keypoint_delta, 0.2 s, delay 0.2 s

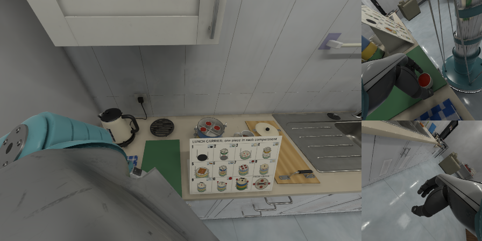R 711 611 -236, 0 100 0, 97 0 24, 38, tips 15 20 124, 24 73 125, 7 73 125. L -192 686 216, -9 97 -21, -99 -10 -5, 37, tips 15 -12 124, 15 -82 126, 6 -44 75. Base. Head 46 45. Camera 722, 0 70 71, 100 0 0

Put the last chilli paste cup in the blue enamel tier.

R500500500496500499504500501t500500500i500500500m500500500 L500500500510501501490499500t500493500i500508500m500500500 B500500500 E500500
